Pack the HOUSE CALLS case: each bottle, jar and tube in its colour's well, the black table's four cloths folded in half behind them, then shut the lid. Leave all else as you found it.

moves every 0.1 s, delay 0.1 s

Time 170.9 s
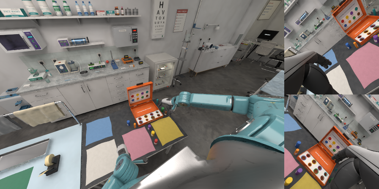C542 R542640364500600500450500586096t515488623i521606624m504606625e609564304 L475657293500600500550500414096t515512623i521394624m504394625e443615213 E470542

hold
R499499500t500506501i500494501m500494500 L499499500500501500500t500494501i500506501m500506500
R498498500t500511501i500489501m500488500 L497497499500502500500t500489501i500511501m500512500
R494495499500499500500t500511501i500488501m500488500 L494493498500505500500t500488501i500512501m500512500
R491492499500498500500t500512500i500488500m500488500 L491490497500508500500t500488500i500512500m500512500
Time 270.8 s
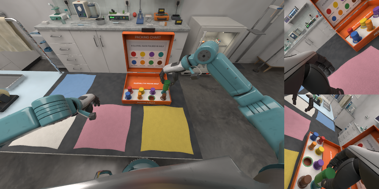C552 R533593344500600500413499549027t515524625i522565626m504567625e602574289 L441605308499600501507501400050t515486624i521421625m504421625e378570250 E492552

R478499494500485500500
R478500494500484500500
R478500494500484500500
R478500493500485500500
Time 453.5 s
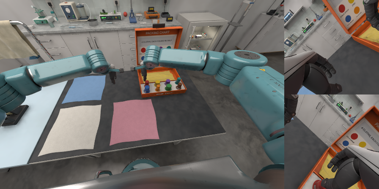C552 R503601364500600500486500599033t515523625i521571625m504571625e574546312 L456601357499600501514501401032t515477625i521429626m504430625e403547287 E492552

R507503461e518500495 L507502461e487500492
R507503461e515499496 L507503461e488500492
R506504461e513501496 L506504462e490502493
R506505461 L506505461e491504493
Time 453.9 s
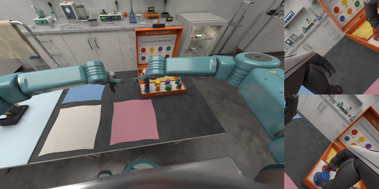C552 R506602348500600500486500599036t515522624i521572625m504573625e581546310 L459602341500600501514501401035t515478625i521428626m504428625e398547283 E492552

R506505461 L506505460e493505494
R506506460 L506506460e495506495
R505508459 L506509460e496507496
R505510460 L505510460
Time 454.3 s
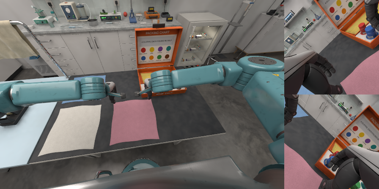C552 R508605331500600500486500599036t515522624i521572625m504573625e585548309 L461605324500600501514501401035t515478625i521428626m504428625e394549280 E492552

R505513463 L505512463499500500500
R505515468500500500500 L505515468
R503517475 L504518476500500500500
R502518483 L502518483
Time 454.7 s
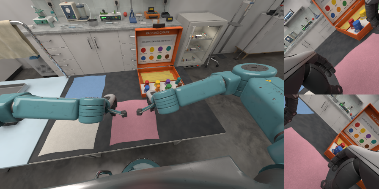C552 R511610316499600501486499599036t515522624i521572625m504573625e586554307 L464610309500600500514501401036t515478625i521428626m504428625e394554279 E492552

R501515489500500500500 L501515489
R501510494 L501510494
R501505498e498500500 L501505497
hold
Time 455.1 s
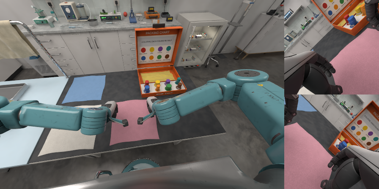C552 R511616312499600501486499599036t515522624i521572625m504573625e585559306 L464616305500600501514501401036t515478625i521428626m504428625e395559278 E492552

hold
hold
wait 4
R501506499 L500507501e500500500
R501513499 L500513502e501503499
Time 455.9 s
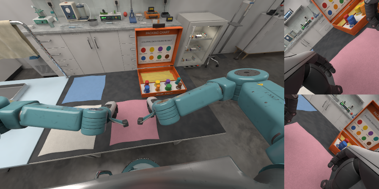C552 R511616312499600501486499599036t515522624i521572625m504573625e585558306 L464616305500600501514501401036t515478625i521428626m504428625e395560278 E492552

R500516499499499499500 L500516502e501506498
R500516499 L500516500e500508498
R500516499 L500516500e500508498
R500515499 L500515500e501507498
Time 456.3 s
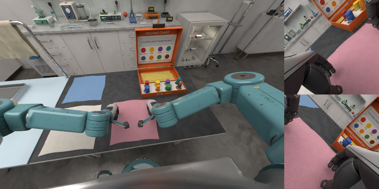C552 R512623311501600500486500599036t515522624i521572625m504573625e585561305 L464623306500600501514501401036t515478625i521428626m504428625e395562277 E492552

R500509500 L500509500
L500503500
hold
R500500500
L500500500
R500502500 L500502500
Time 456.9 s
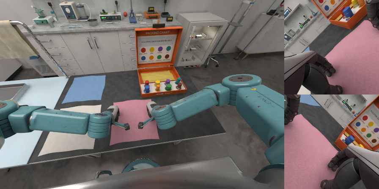C552 R511626311500600500485500599036t515522624i521572625m504573625e585563305 L464626306500600501514501401036t515478625i521428626m504428625e396564277 E492552

R500504500 L500504500
R500505500 L500504500
R500505500 L500505500
hold
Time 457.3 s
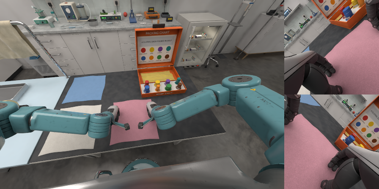C552 R511627312500600500485500599036t515522624i521572625m504573625e585563305 L464627306500600501514501401036t515478624i521428626m504428625e396564277 E492552

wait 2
Rm500500501
Lt501500500
hold
Rt501500500
Lt502500500
Rt501503500i500498500m500497500 Lt501497500i500503500m500502500
R501504498t500505500i500496500m500495500 L500504499t501495500i500505500m500505500
R501504497i500496500 L500504498i500506500
R501505496t500505500i500496500m500499500 L500504496t500495500i500507500m500505500
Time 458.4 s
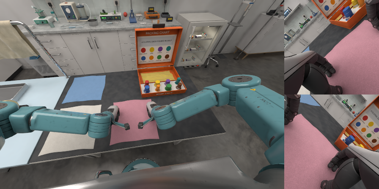C552 R511627312500600500485500599035t515521624i521570625m504572625e585563305 L464627306500600501514501401034t515478624i521429626m504430625e396564277 E492552

R501505496t500506500i500496501 L500505495t500495500i500502499m500505500
R501505495i500496500 L500505495t500495500m500505500
Rt501506500i500495500m500498500 L501505495499501500500t500495500m500505500
R501505496t501506499i500497499 L500505496t500496500i500501500m500505500
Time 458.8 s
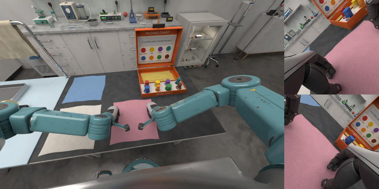C552 R511626311500600501485499599030t515525625i521567626m504573626e585564305 L464627305500600502514502401025t515472624i521429626m504436625e396565276 E492552

R501505495t501507499 L500505496t501496500m500505500
R501504495 L500505496t501496500m500501500
R501504496i500498500 L500505495t501495500
R501505496t500504500m500498499 L500506494t501495500
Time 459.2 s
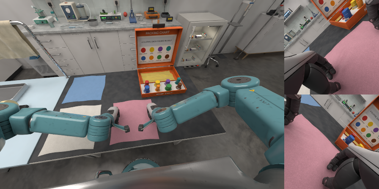C552 R512627309500600501485499599025t515530624i521565625m504574626e584564304 L465626304500600502514502401021t514469625i521430626m504437626e396565276 E492552

R501504496m500498499 Lt501495500m500502499
R501504495t500503500m500498499 L500505494t501494500
R501505496t500503500 Lt501494500m500502499
Rt500503500m500501500 Lt500495500
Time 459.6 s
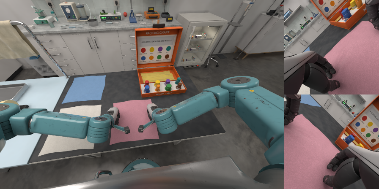C552 R512627309500600501486499599021t515534624i521567626m504573625e584565304 L465627303500600502513502401016t515464625i521430626m504434626e396565276 E492552

R501505497t500503500 L499505498t500495500
Rt500504500 Lt500494500
Lt501494500
Rt500504500 Lt501494499
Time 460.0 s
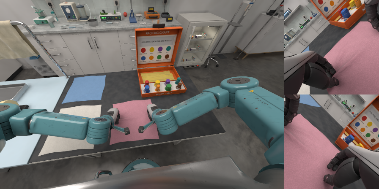C552 R512627308500600501486499599020t515536625i521569626m504574625e584565304 L465627302500600501513501401011t515459625i521430626m504435626e396565276 E492552

Rt500505500 Lt501493497i500507499m500505499
Rt500506500 Lt502480492i500515497m500509498
Rt500503499i500494499m500499500 Lt504469486i499520494m500512496
Rt502514495i500487497m500495500 Lt504467484i499517493
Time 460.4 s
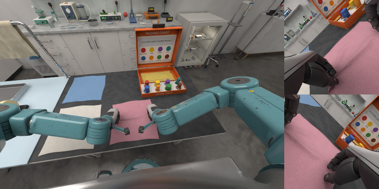C552 R512626308500600501486499599017t515539625i521569626m504574625e584565305 L465627302501600501513501401002t515456625i521437625m504440625e396566276 E492552

Rt503524489i499481494m501491498 Lt504471485i499515494m501508496
Rt504531484i499476491m501489497
Rt503520489 Lt504470485i500517494m501509496
Rt503514492
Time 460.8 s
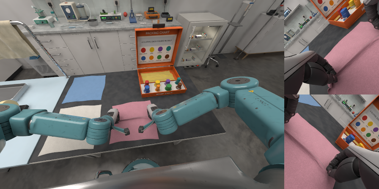C552 R512627308500600501486499599000t515556619i521560624m504565623e584565304 L465627301500600501513501401000t515452624i520438624m504441624e396566276 E492552

Rt501489506i500503501m500500502
hold
Rt501491505m500499502
Rt501497502m500497501
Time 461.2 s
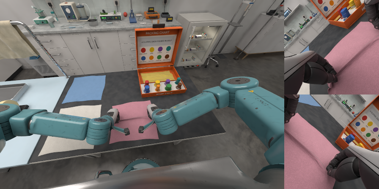C552 R512627308500600501486499599000t514550622i521561625m505563624e584565304 L465627302500600501513501401000t515451624i521438625m504441624e396566276 E492552

Rm500496501
Ri500501500m499500500
Rt501509496i500493498m500496498
Rt503521490i499485495m500492497
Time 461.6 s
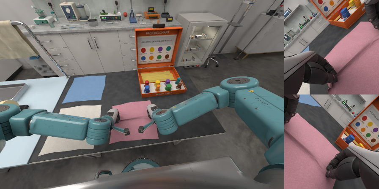C552 R512627308500600501485499599000t515547624i521562625m504563625e584565304 L465627302500600501513501401000t515451624i521438625m504441624e396566276 E492552

Rt504527486i499481493m500490496
Rt504521488i499482493m500493497
Rt504512493i499486495m500497498
R501503498t502490501i499499498m501505500
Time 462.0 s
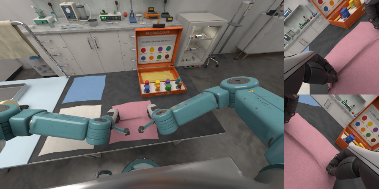C552 R512627308500600501486499599000t514556620i522560625m504558624e584565304 L465627302500600501513501401000t515451624i521438625m504441624e396566276 E492552

R501501498t502475504i500510501m500513502 L499503502
R501499499t501471504i500513501m500514502 L499502502499499500500
R501497501499501500500t500473502i500514501 L499500502
R500495502499501500500i500511500m500506500 L499498502499499501500
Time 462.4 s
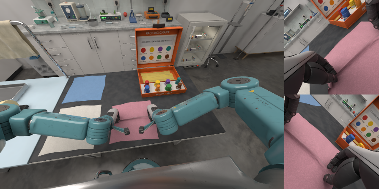C552 R512626307500600500486500599024t516531624i521570625m504571625e585565304 L465627302501600500514500401000t515451624i521438625m504441624e396566276 E492552

R499493501t500493500i500502500m500502500 L500496501i499518493
R499493501i500498500 L500494500
R499494502499500500500 L500493500
R498495503 L500494501
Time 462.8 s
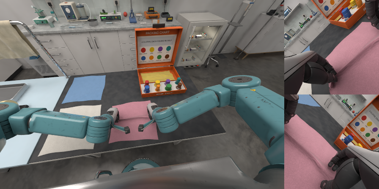C552 R512624308500600499486501599038t515521624i521574625m504574625e585564304 L465625302500600500514500401000t515451624i520438625m504441624e396565276 E492552

R498498503 L500495500
R498501503 L500497500
R499502502
R499503501 L500499500
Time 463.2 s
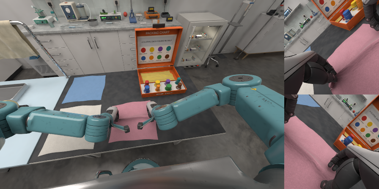C552 R511623309500600498486502599038t515521624i521573625m504574625e584563305 L465623302500600500514500401000t515451624i520438625m504441624e396564277 E492552

hold
L500500500
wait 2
R500503500
R500505500
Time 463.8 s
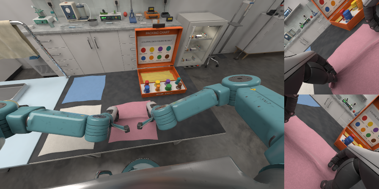C552 R511624309500600498486502599038t515521624i521573625m504574625e584563305 L465623302500600500514500401000t515451624i520438625m504441624e396564277 E492552

R499506500501500500500
R499506500
hold
hold
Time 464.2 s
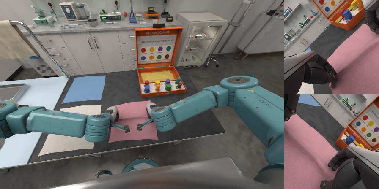C552 R511626309500600499486501599038t515521624i521573625m504574625e584565304 L465623302500600500514500401000t515451624i520438625m504441624e396564277 E492552

hold
R500501500
R500502500
R500503500
R500503500
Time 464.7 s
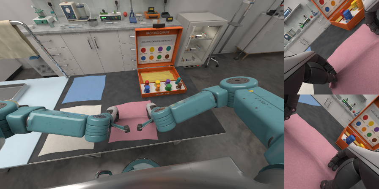C552 R511626309500600499486501599038t515521624i521573625m504574625e584565304 L465623302500600500514500401000t515451624i520438625m504441624e396564277 E492552

R500504499
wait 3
Rt500505500i500496500m500496500
hold
R501504498i500495500m500495500
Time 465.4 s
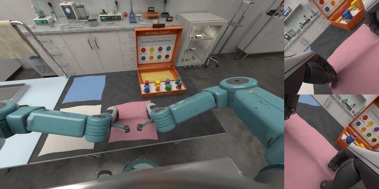C552 R511627309500600500487500599037t515520624i521573625m504573625e584565304 L465623302500600500514500401000t515451624i520438625m504441624e396564277 E492552

R501504497t500501500i500495500m500495500
R501504496i500499500m500495500
Rm500495500
R501504496m500495500
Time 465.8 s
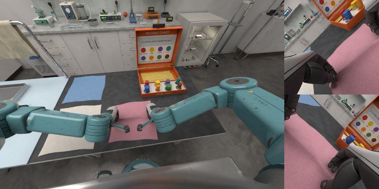C552 R511627309500600500487500599034t515521625i521573626m504567625e584566304 L465623302500600500514500401000t515451624i520438625m504441624e396564277 E492552

R501504496m500495500
R501504496m500495500
R501505495i500498499m500495500
Rm500495500
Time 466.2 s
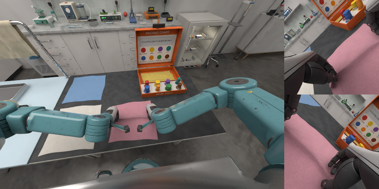C552 R511627309500600500487500599030t515523624i521575626m504561625e584566304 L465623302500600500514500401000t515451624i520438625m504441624e396564277 E492552

R501504495i500498500m500495500
R501504495t500504499i500498500m501498499
Rt501518496i500490498m501493497
Rt503529491i499483495m501489495
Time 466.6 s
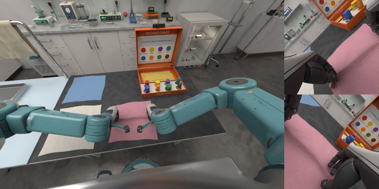C552 R511626308500600500487500599028t515523624i521573625m504560626e584566304 L465623302500600500514500401000t515451624i520438625m504441624e396564277 E492552

Rt503527490i499482495m500488495
R500503498t502518493i500487497m500491497
Rm500491497
Rt501513494i500491497m501491497
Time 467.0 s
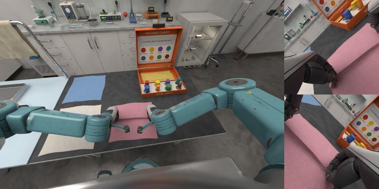C552 R511627307500600500486500599000t517545619i520559622m504553623e584566304 L465623302500600500514500401000t515451624i520438625m504441624e396564277 E492552

R501504499t501515493i499489496m501489496
Ri499488496m501489496
Rt501515493
Rt501516493i500488495m501489496
Rt501517492i500487495m501489496
Rm501488496
